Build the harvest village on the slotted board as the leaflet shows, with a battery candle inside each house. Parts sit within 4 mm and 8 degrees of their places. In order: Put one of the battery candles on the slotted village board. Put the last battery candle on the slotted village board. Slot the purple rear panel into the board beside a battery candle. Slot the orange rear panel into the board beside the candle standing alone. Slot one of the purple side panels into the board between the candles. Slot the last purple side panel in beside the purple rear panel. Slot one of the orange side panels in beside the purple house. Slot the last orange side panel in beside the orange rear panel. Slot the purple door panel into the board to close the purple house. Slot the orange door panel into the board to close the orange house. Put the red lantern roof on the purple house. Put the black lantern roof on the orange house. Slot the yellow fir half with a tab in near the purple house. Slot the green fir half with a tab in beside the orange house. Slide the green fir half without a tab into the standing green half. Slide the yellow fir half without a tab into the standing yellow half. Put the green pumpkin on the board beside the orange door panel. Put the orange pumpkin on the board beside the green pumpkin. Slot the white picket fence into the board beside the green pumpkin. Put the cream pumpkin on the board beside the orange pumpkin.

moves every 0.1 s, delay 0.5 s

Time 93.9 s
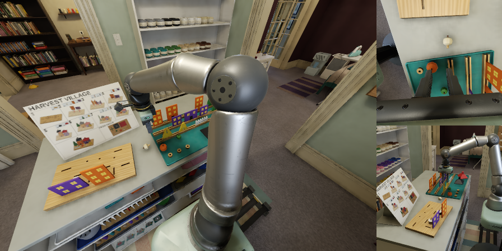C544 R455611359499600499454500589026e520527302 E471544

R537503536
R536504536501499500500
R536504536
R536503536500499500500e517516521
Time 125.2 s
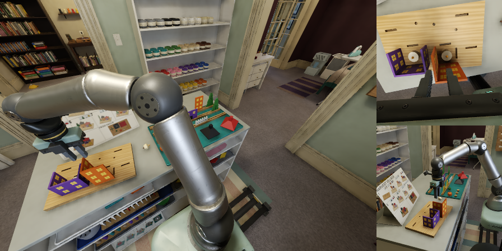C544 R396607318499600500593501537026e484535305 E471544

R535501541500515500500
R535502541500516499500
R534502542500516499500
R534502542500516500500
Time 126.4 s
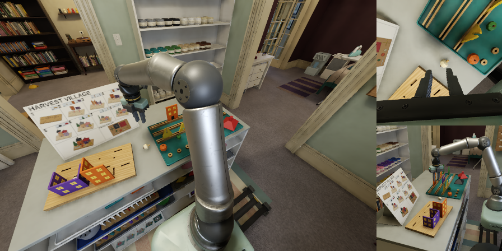C544 R441609372499600500594500467026e505532310 E471544

R535502542500515500500
R534502542500516500500e508516525
R533502541500516500500e509518526
R534502541500516500500
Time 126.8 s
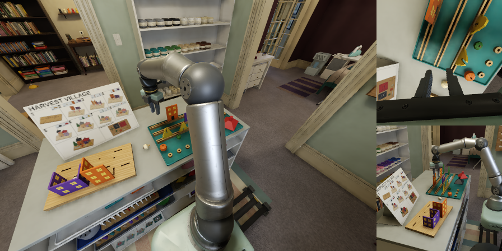C544 R457609391500600500583500445026e507535317 E471544

R530502536501514500500
R523502528501510500500
R515501517500506499500
R506501507500503499500
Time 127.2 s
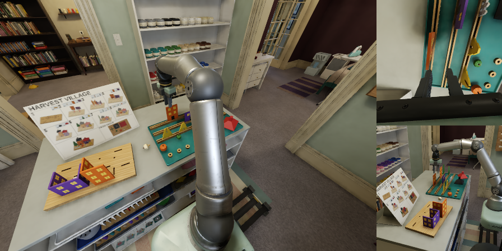C544 R472610409499600499567500426026e510541327 E471544

R501500501
R500499500
hold
B500497500
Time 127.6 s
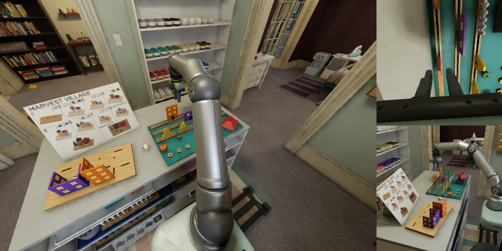C544 R484611424499600500552500415026e512549337 E471544

B500486500
B501470500
B501456501
B501447501
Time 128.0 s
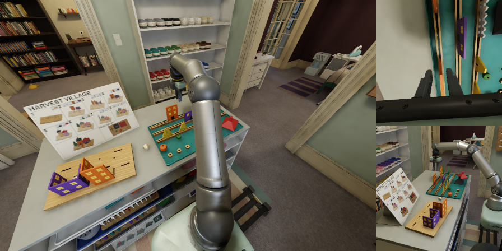C544 R485611424500600500551500414026e512550339 E471544

B501444501
B501447500
B501455500
B501467500
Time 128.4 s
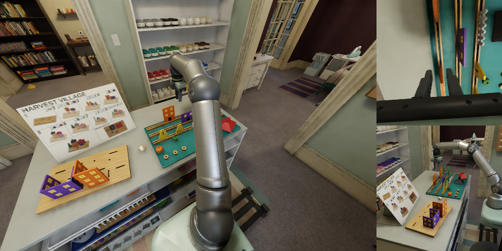C544 R485611425500600500551500414026e510550337 E471544

B501481500
hold
hold
hold
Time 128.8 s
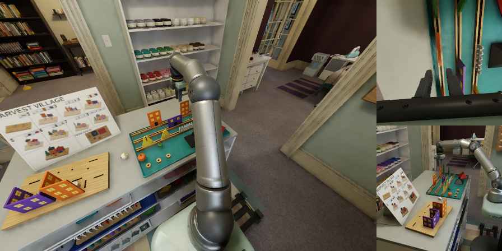C544 R485611424500600500551500414026e510550337 E470544

hold
hold
hold
E507502
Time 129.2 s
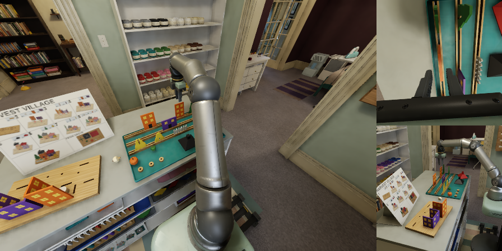C544 R485611425500600500551500414026e512550339 E470544

E530509
E561517
E586524
E593526
E578522
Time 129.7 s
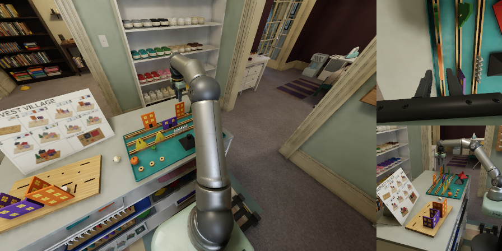C544 R485611425500600500551500414026e512550338 E471544

hold
hold
hold
hold
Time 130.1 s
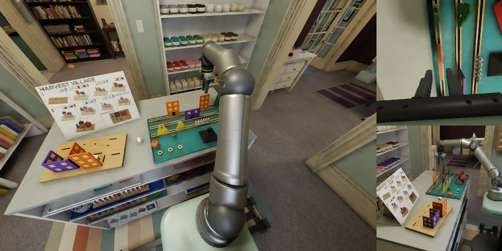C548 R537609422500600500527500404026e540549332 E486548

hold
hold
hold
R502513498
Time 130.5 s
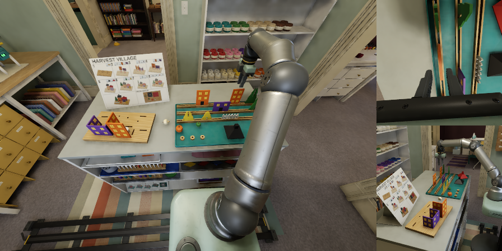C552 R577608411500600500506500400026e561548322 E498551

R503527497
R502535498
R500537499
R500533500
R500525500
R500513500
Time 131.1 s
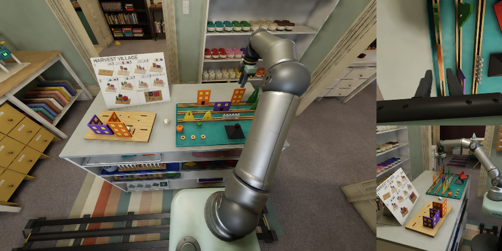C552 R578610410500600500505500400026e562548322 E498551

hold
hold
R500499500500500500474
hold
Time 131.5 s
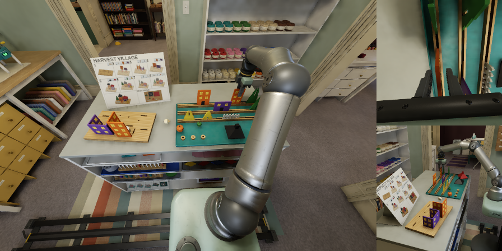C552 R578626410500600500505500400026e563549323 E498551

hold
hold
R500500500
hold
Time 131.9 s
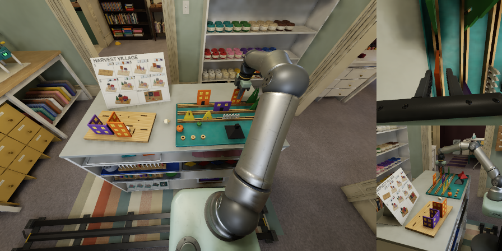C552 R578629410500600500505500400026e563550323 E498551

hold
R500484500
R499467500
R493456497
R486456495
R480465493500497500500
R475477491500494500500e492487487
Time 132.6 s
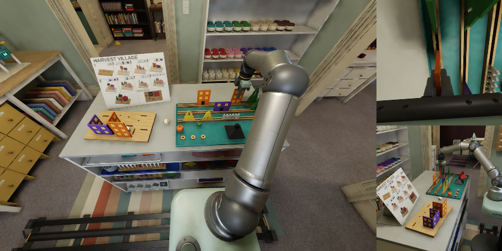C552 R578628410500600500505500400005e563550323 E498551

R468486488500490500500e491486485
R462490485500486500500e488485484
R455493484500485500500
R453493483500486500500
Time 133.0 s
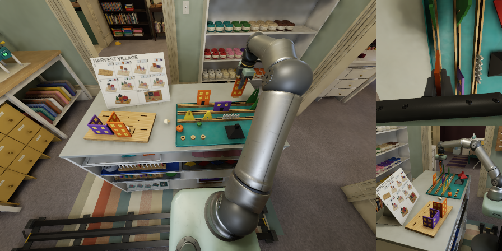C552 R574610408500600500506500400005e560545320 E498551

R451493482500487500500
R451493482499487500500
R451493483499487501500
R451493483500487501500
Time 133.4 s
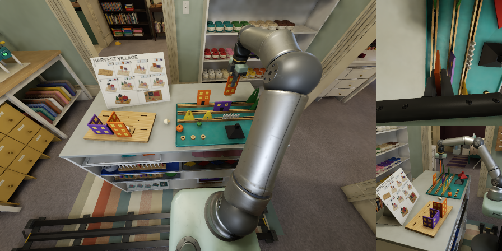C552 R559604403500600500523500403005e555539313 E498551

R451493482500487500500
R451494482500487500500
R451494482500486500500
R451493482500486500500e491497495
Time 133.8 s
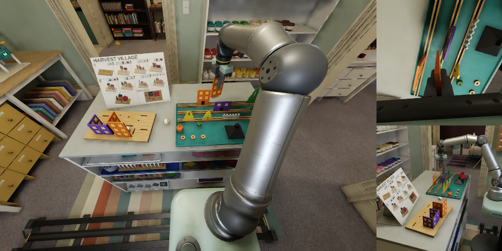C552 R537601395500600500543500410005e548533306 E498551

R451493482499487500500
R452494483499487501500
R451493482500487501500
R451493482500487500500
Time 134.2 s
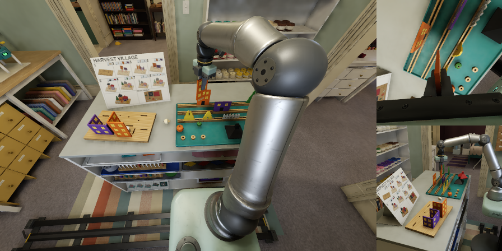C552 R515598387500600500560500420005e541529301 E498551

R452493482500487500500
R451494483500486500500
R451493482500486500500
R451493482500487500500
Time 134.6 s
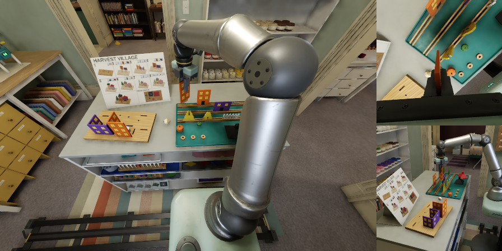C552 R493595379500600500576500435005e536529300 E498551

R451494482500487501500
R451494483500487501500
R452494483500486500500e478512514
R454496483500485500500
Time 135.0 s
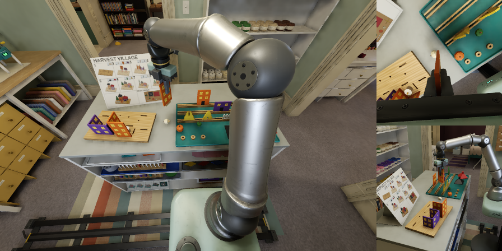C552 R471592371500600500588500452005e529529301 E498551

R461500485500484500500
R467505488500485500500
R469516489500491501500
R470529489
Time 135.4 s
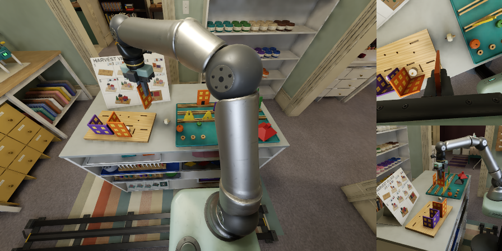C552 R449589363500600500596500471005e520533305 E498551

R478540492500499500500
R487547495
R495549498e499508510
R499545499
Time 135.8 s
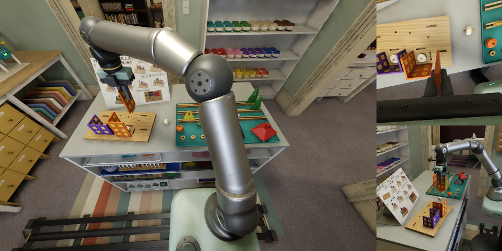C552 R432590357500600500600500493005e510538310 E498551

R500536501
R500524500
R501512500
R501503500
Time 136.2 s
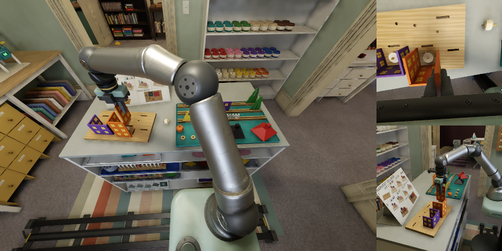C552 R424609354500600500600500494005e504543312 E498551

hold
hold
R499502498
R499504497
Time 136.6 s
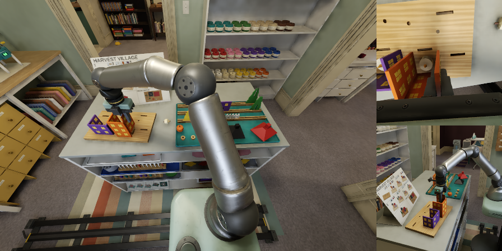C552 R424622354500600500600500494005e504546316 E498551

R499505498
R500506499
R500509499
R500510500
R500506500
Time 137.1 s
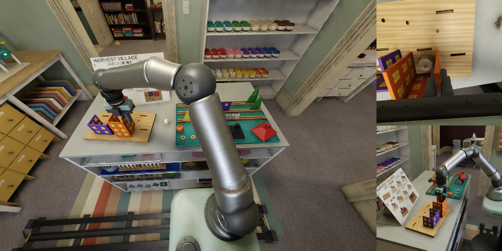C552 R424624353500600500600500494005e504546316 E498551

R500502500
hold
hold
R500500500500500500510
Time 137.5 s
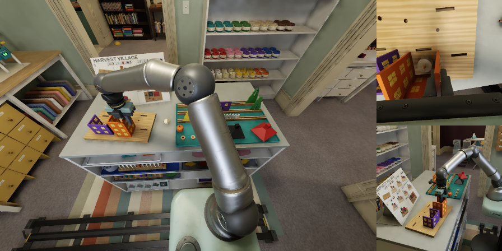C552 R424627353500600500600500494005e503546316 E498551

hold
hold
hold
R500491500
R500476500
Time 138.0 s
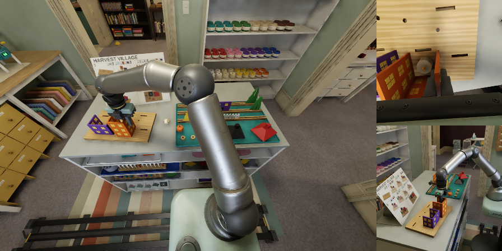C552 R424628353500600500600500494005e503547317 E498551

R500461500
R500453500
R504457501500499500511e506493494
R511469503500497500500
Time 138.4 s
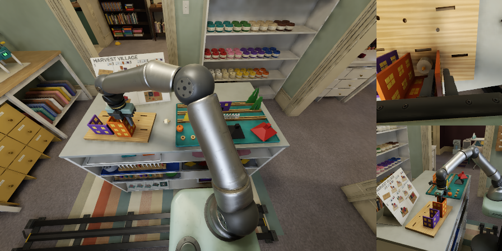C552 R424628353500600500600500494015e503547317 E498551

R521484507500493500500
R531495510500488500500
R539502513500484500500
R544504514500483500500
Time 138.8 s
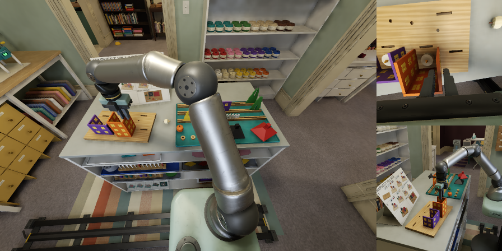C552 R424613353500600500600500494015e504543313 E498551

R547504514500483500500
R547504515500482500500e531492496
R547505515500482499500e530494497
R547504515500482499500
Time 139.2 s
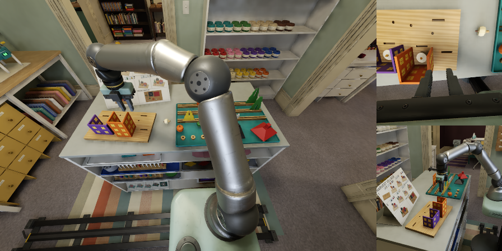C552 R433604356500600500600500505026e512539312 E498551

R547504515500482500500
R547505515500483500500
R548504515500483499500
R547504514500482499500
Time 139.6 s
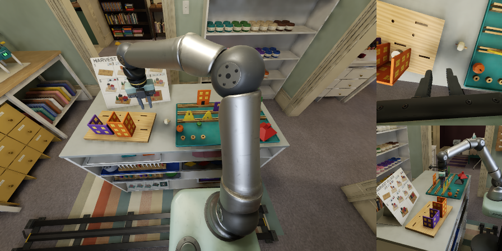C552 R453606362499600500595501532026e526534309 E498551

R547504515500482500500e524501498
R547505515500482500500
R548505515500482500500
R546504514500482499500
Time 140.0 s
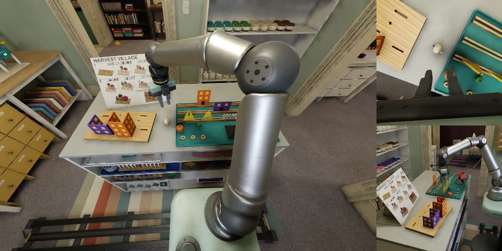C552 R474608369499600500583500556026e537532306 E498551

R547504515500482499500
R547505515500482500500
R547505515500483500500e526509503
R547504515500483500500e527510505
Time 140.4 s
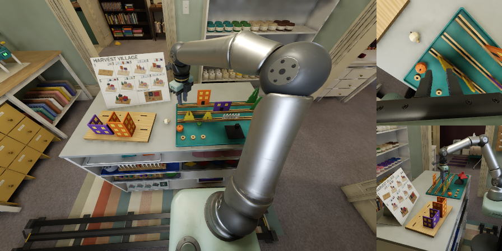C552 R495610375499600501564500577026e548532304 E498551

R547504515500482500500e525511504
R547504515500482499500e524512504
R546505515500483499500
R542505513500484500500
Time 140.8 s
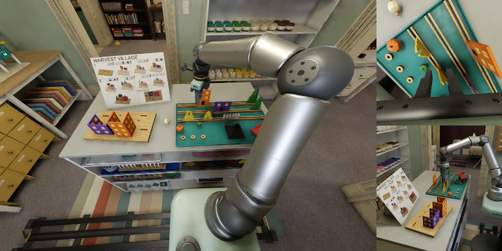C552 R516612382500600500540500592026e558533303 E498551

R532506509500488500500
R518510506500493500500
R507510503
R502505501
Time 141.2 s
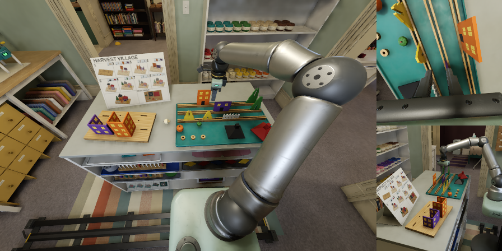C552 R537614388500600500514500599026e569538305 E498551

R500501500501500499500
hold
R500500500500500500500
R500509499
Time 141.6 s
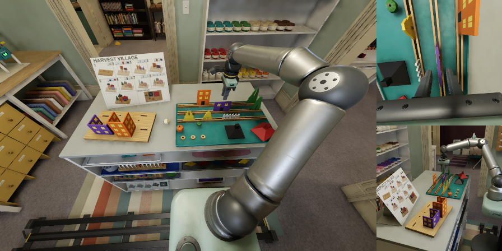C552 R551617393499600500495500600026e577543307 E498551

R500524498
R500532498
R499531499
R499522499
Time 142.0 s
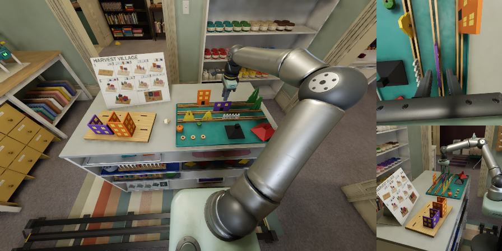C552 R552618393500600500495500600026e577543307 E498551

R500510500
hold
R500500500
hold
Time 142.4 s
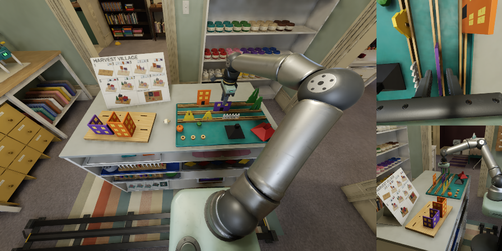C552 R552627392500600500495500600026e578545309 E498551

R500500500500500500474
hold
hold
hold
hold
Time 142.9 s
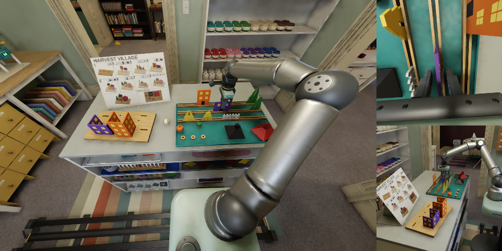C552 R552633392500600500495500600026e579547310 E498551

hold
R500483500e501497496
R497467499
R482466496500501500500
R465475493
R455483490500502500500
